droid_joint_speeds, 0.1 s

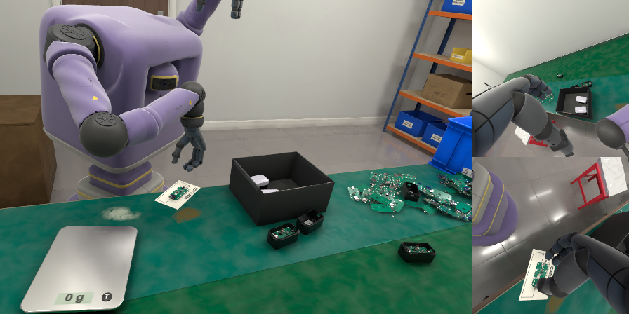R joints 76 34 -80 126 62 -102 23, 376 -155 77, -15 -60 -78, 44 67 -60, 35, tips 17 15 105, 26 66 106, 7 66 106. L joints 151 -1 -85 81 -77 97 -97, 407 -76 492, 0 0 -100, -100 0 0, 83, tips 17 11 104, 26 -92 107, 7 -92 107. Torso joints 256. Camera 795 -853 533, -31 83 -46, 91 40 12

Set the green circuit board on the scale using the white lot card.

[0.44, -0.34, -0.43, -0.19, 0.40, 0.07, -0.31, 0.56, 0.000, 0.000, 0.000, 0.000, 0.000, 0.000, 0.000, 0.000, 0.000, 0.02, -0.01, 0.01, -0.03, 0.01, 0.02, -0.02, 0.00, 0.000, 0.000, 0.000, 0.000, 0.000, 0.000, 0.000, 0.000, 0.000, -0.008]
